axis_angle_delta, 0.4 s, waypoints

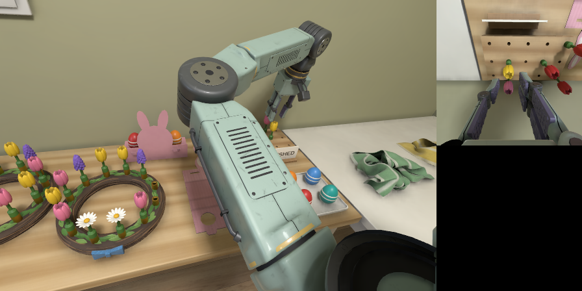R 566 -522 130, 22 -14 -97, 56 83 1, 36. Camera 311 132 455, 49 -66 -58, -77 -64 8

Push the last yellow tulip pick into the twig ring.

position: 0.0 -0.1 -5.0; rotation: -0.92 -0.38 -0.06 0.2
